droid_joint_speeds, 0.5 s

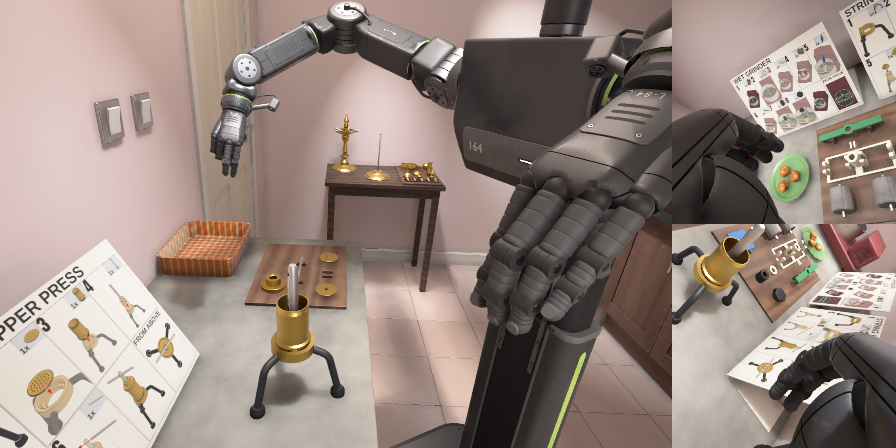R joints -41 118 21 95 136 -43 -74, 513 -372 361, 15 -21 -97, 35 92 -14, 33, tips 12 17 104, 20 62 105, 5 62 105, -8 34 55, -18 33 49. L joints 147 85 -130 124 80 -72 41, 453 344 473, 0 0 -100, -100 0 0, 81, tips 13 10 103, 18 -89 104, 3 -90 105, -11 -90 102, -24 -88 86. Torso joints 897. Base. Camera 669 479 599, -40 -82 -40, -91 42 4

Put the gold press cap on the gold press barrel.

[0.96, -1.10, -0.83, -0.30, -0.63, -0.50, -0.17, 0.59, 0.000, 0.000, 0.000, 0.000, 0.000, 0.000, 0.000, 0.000, 0.000, 0.000, 0.000, 0.000, 0.000, 0.000, 0.000, -0.01, -0.01, -0.01, -0.02, 0.00, 0.02, 0.00, 0.00, 0.000, 0.000, 0.000, 0.000, 0.000, 0.000, 0.000, 0.000, 0.000, 0.000, 0.000, 0.000, 0.000, 0.000, 0.000, 0.000, 0.000, 0.000, 0.000]
